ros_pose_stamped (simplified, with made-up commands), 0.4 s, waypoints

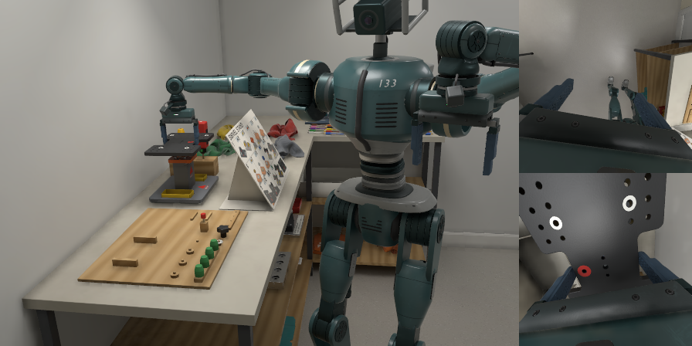R 73 -746 200, 0 0 -100, 43 -90 0, 110. L 476 324 392, 0 0 -100, 0 -100 0, 110. Base. Camera 1353 554 673, -76 -56 -32, -58 81 -4
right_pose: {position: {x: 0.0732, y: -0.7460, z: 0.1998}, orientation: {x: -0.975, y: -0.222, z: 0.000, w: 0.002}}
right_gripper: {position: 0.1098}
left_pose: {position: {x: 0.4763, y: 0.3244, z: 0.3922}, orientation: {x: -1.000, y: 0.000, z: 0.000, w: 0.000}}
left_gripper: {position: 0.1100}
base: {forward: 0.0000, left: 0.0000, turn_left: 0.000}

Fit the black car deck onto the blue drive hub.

right_pose: {position: {x: 0.0727, y: -0.7460, z: 0.1818}, orientation: {x: -0.975, y: -0.222, z: 0.001, w: 0.001}}
right_gripper: {position: 0.1000}
left_pose: {position: {x: 0.4763, y: 0.3253, z: 0.3918}, orientation: {x: -1.000, y: 0.000, z: 0.000, w: 0.000}}
